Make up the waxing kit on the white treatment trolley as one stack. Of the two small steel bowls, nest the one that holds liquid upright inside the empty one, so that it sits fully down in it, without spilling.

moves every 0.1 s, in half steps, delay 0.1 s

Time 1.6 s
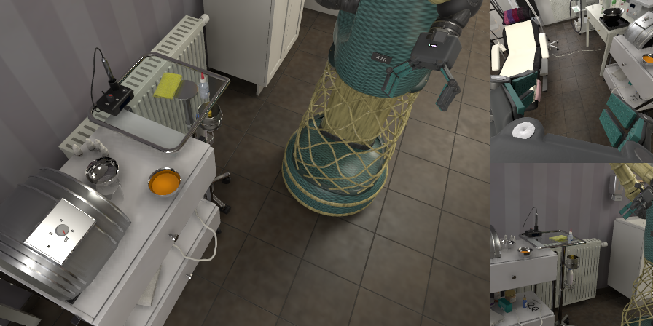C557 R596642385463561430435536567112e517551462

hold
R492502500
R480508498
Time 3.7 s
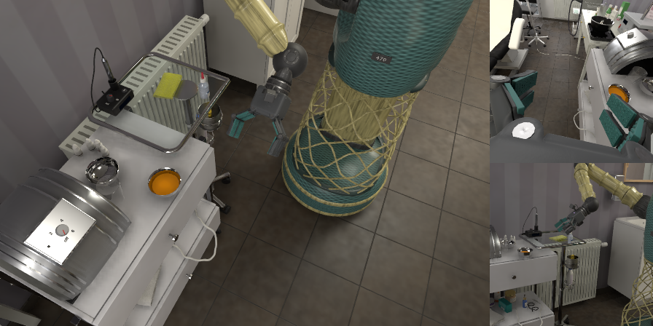C557 R505679378461559429418513556112e461592503

R400544502502496508500
R400544502502496508500
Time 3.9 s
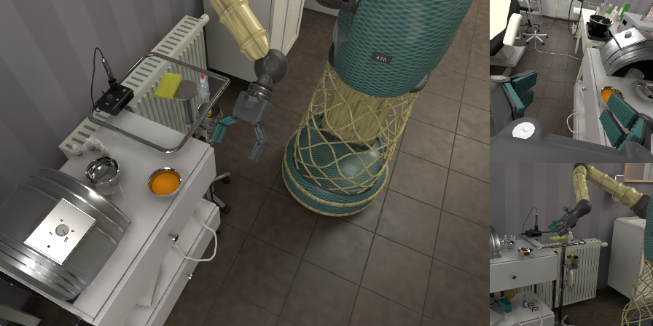C557 R494684378461559429416510554112e457597509

R400546502504496508500
R400546504504496508500
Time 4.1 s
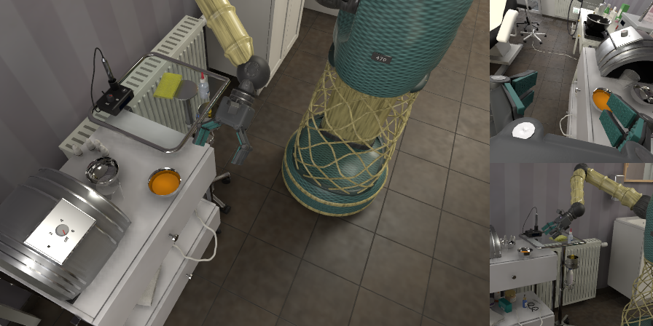C557 R483689378461558429415506552112e455603514

R402548506502496506500
R402548506502496506500
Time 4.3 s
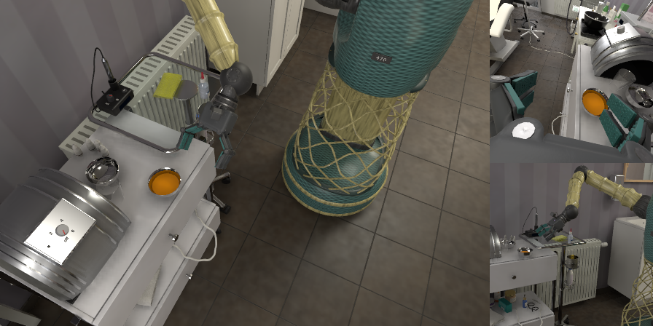C557 R472694378460558429414503551112e453607518

R406546506502496506500
R416542508
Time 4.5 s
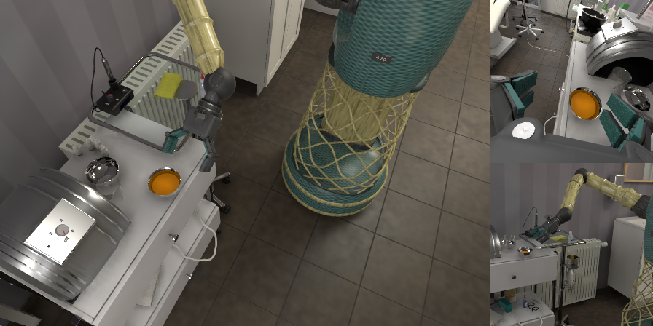C557 R461700379460558429413501549112e451611522

R436532507
R458520505
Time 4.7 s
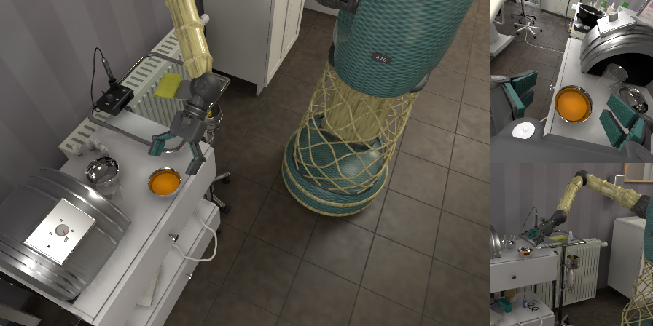C557 R452704380461558429413500548112e450615524

R478510501
R494502500500500502500
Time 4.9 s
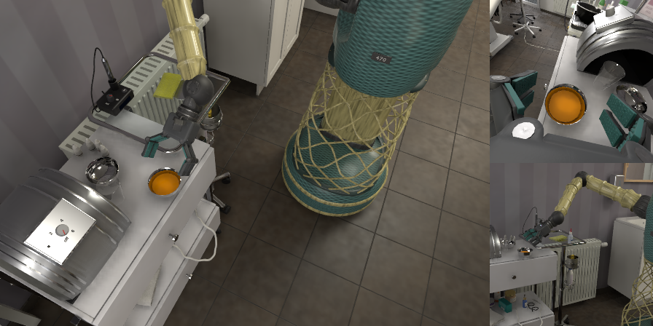C557 R448706380461558428413501549112e450617526

hold
hold
